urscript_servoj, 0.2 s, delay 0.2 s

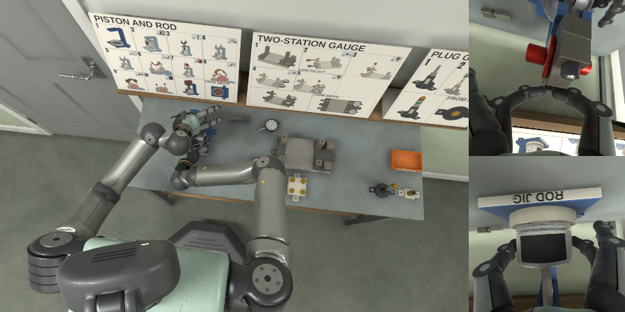R joints 64 5 -121 88 -5 -82 36, 561 59 56, 87 0 -50, 0 100 0, 77, tips 0 -52 145, 23 78 145, 0 43 145, -23 77 145. L joints 29 11 -34 109 -69 -92 24, 600 52 218, 71 2 -70, -14 98 -11, 8, tips 0 17 129, 23 -102 129, 0 -9 131, -23 -100 132. Torso joints 849. Base. Camera 156 -157 1307, 27 3 -96, 12 -99 0
servoj([1.1154, 0.0802, -2.1188, 1.5275, -0.0819, -1.4306, 0.6262]) # right
rq_move(99) # right
set_thumb([0.000, -0.052, 0.145]) # right
set_index([0.023, 0.078, 0.145]) # right
set_middle([0.000, 0.043, 0.145]) # right
set_ring([-0.023, 0.077, 0.145]) # right
servoj([0.5096, 0.1891, -0.5907, 1.9103, -1.2078, -1.6018, 0.4260]) # left
rq_move(239) # left
set_thumb([0.000, 0.017, 0.129]) # left
set_index([0.023, -0.102, 0.129]) # left
set_middle([0.000, -0.009, 0.131]) # left
set_ring([-0.023, -0.100, 0.132]) # left
set_torso([0.849])
set_base([0.000, 0.000, 0.0000])

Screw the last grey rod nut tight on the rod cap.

servoj([1.1154, 0.0803, -2.1185, 1.5284, -0.0823, -1.4317, 0.6258]) # right
rq_move(130) # right
set_thumb([0.000, -0.037, 0.144]) # right
set_middle([0.000, 0.023, 0.142]) # right
set_ring([-0.023, 0.078, 0.145]) # right
servoj([0.5102, 0.1903, -0.5914, 1.9095, -1.2077, -1.6005, 0.4268]) # left
rq_move(255) # left
set_thumb([0.000, 0.009, 0.125]) # left
set_index([0.023, -0.094, 0.136]) # left
set_middle([0.000, -0.001, 0.125]) # left
set_ring([-0.023, -0.091, 0.139]) # left
set_base([0.000, 0.000, 0.0003])
